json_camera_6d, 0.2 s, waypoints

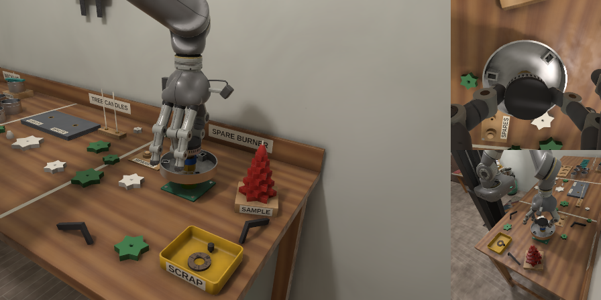R -86 -13 763, -4 92 39, -39 35 -85, 54, tips 0 -39 176, 30 95 177, 0 38 178, -30 94 177. Camera 1239, 5 -90 -43
{"arm": {"position": [-0.086, -0.013, 0.763], "rotation": [0.919, 0.189, -0.346, -0.392, 0.347, -0.852], "gripper": 0.054, "thumb": [0.000, -0.039, 0.176], "index": [0.030, 0.095, 0.177], "middle": [0.000, 0.038, 0.178], "ring": [-0.030, 0.094, 0.177]}}

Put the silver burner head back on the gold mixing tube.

{"arm": {"position": [-0.086, -0.014, 0.762], "rotation": [0.919, 0.190, -0.346, -0.392, 0.345, -0.853], "gripper": 0.059, "thumb": [0.000, -0.042, 0.176], "index": [0.030, 0.094, 0.177], "middle": [0.000, 0.041, 0.178], "ring": [-0.030, 0.094, 0.177]}}
